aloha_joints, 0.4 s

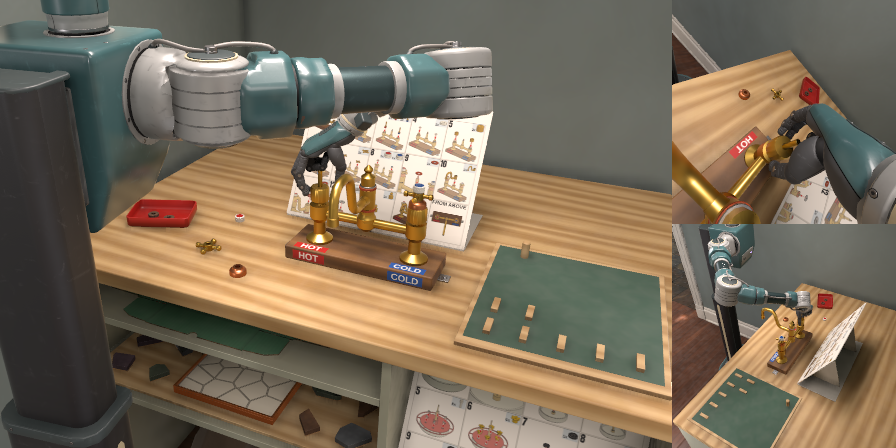R joints 90 57 -106 92 127 -61 -78, 494 -184 1005, -1 -1 -100, -15 99 -1, 42, tips 15 18 124, 24 75 126, 6 75 125, -10 40 66, -21 39 60. Torso joints 800. Base. Camera -636 -498 1512, 87 22 -45, 25 -97 2
[1.567, 0.995, -1.856, 1.607, 2.211, -1.072, -1.367, 0.44, 0.015, 0.018, 0.124, 0.024, 0.075, 0.126, 0.006, 0.075, 0.125, -0.010, 0.040, 0.066, -0.021, 0.039, 0.060, 0.800, 0.000, 0.000, 0.000]

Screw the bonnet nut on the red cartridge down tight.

[1.550, 0.752, -1.841, 1.358, 2.206, -1.562, -2.027, 0.44, 0.015, 0.018, 0.124, 0.024, 0.075, 0.126, 0.006, 0.075, 0.125, -0.010, 0.040, 0.066, -0.021, 0.040, 0.060, 0.800, 0.000, 0.000, 0.000]
